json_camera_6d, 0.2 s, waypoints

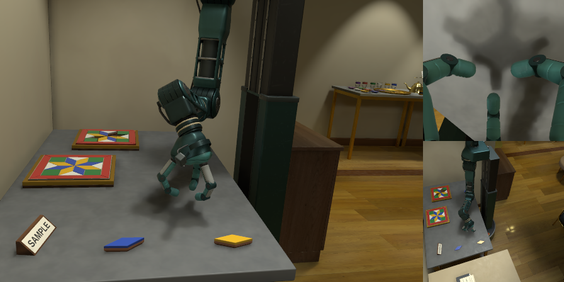R -55 132 923, -8 96 27, -73 -24 63, 49, tips 0 -33 137, 28 16 137, -28 16 137. Base. Camera 419, 7 -96 -27
{"arm": {"position": [-0.055, 0.132, 0.923], "rotation": [-0.674, 0.146, -0.724, -0.734, -0.242, 0.635], "gripper": 0.049, "thumb": [0.000, -0.033, 0.137], "index": [0.028, 0.016, 0.137], "middle": [-0.028, 0.016, 0.137]}, "base": [0.000, 0.000, 0.000]}

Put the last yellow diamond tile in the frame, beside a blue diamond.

{"arm": {"position": [0.016, 0.168, 0.835], "rotation": [-0.457, 0.199, -0.867, -0.886, -0.186, 0.425], "gripper": 0.048, "thumb": [0.000, -0.033, 0.137], "index": [0.029, 0.016, 0.137], "middle": [-0.028, 0.016, 0.137]}, "base": [0.000, 0.000, -0.001]}
